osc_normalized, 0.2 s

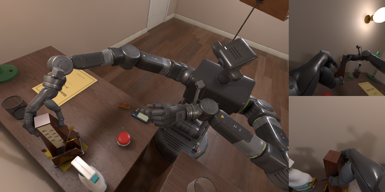R 768 -432 977, 27 59 -77, 93 -35 6, 57, tips 16 10 125, 21 82 126, 4 82 126, -13 81 122, -28 82 110. L 517 -198 1030, 19 -91 -36, -91 -3 -41, 20, tips 15 -22 124, 15 -71 125, 6 -43 74, -10 -40 66, -21 -39 60. Camera 798 -78 1451, -58 -29 -76, -57 82 12

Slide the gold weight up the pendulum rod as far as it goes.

[-0.003, -0.008, 0.004, -0.001, -0.003, -0.005, -0.31, 0.001, -0.029, -0.003, 0.000, 0.028, 0.000, 0.000, 0.033, 0.001, 0.000, 0.024, 0.000, 0.003, 0.018, 0.000, 0.000, 0.000, 0.000, 0.000, 0.000, 0.000, 0.58, 0.000, 0.000, 0.000, 0.000, 0.000, 0.000, 0.000, 0.000, 0.000, 0.000, 0.000, 0.000, 0.000, 0.000, 0.000]
